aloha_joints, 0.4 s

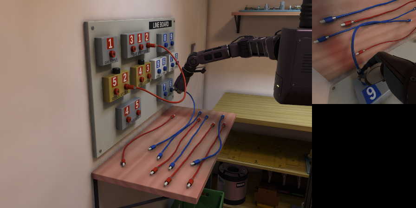R joints 72 73 -88 70 81 -48 -99, 514 -550 149, 44 -69 -58, 16 69 -71, 2, tips 12 29 104, 13 50 105, 5 37 53, -9 36 47, -18 35 43. Torso joints 823. Base. Camera 298 962 547, 21 -93 -30, -98 -22 0
[1.259, 1.270, -1.533, 1.223, 1.410, -0.833, -1.728, 0.02, 0.012, 0.029, 0.104, 0.013, 0.050, 0.105, 0.005, 0.037, 0.053, -0.009, 0.036, 0.047, -0.018, 0.035, 0.043, 0.823, 0.000, 0.000, 0.000]

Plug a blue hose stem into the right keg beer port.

[1.261, 1.241, -1.526, 1.174, 1.427, -0.837, -1.759, 0.00, 0.015, 0.053, 0.093, 0.017, 0.027, 0.094, 0.005, 0.037, 0.054, -0.009, 0.036, 0.047, -0.018, 0.035, 0.043, 0.823, 0.000, 0.000, 0.000]
